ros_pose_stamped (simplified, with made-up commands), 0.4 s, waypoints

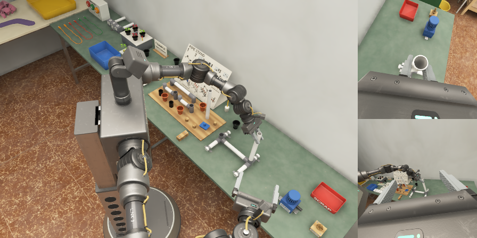R 479 -429 1411, 51 85 -11, 85 -52 -7, 110. L 714 5 1018, 41 -53 -74, -79 -62 0, 25. Base. Camera 149 -856 2294, 10 64 -76, 99 -15 0
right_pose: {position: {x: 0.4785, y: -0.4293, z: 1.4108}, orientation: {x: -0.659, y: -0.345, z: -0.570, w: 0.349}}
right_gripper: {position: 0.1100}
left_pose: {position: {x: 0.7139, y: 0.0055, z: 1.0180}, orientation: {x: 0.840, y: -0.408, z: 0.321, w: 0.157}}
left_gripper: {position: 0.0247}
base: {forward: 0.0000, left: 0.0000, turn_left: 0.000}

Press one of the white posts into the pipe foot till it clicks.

right_pose: {position: {x: 0.4787, y: -0.4293, z: 1.4108}, orientation: {x: -0.659, y: -0.345, z: -0.570, w: 0.349}}
left_pose: {position: {x: 0.7133, y: 0.0062, z: 0.9879}, orientation: {x: 0.840, y: -0.407, z: 0.322, w: 0.157}}
left_gripper: {position: 0.0000}
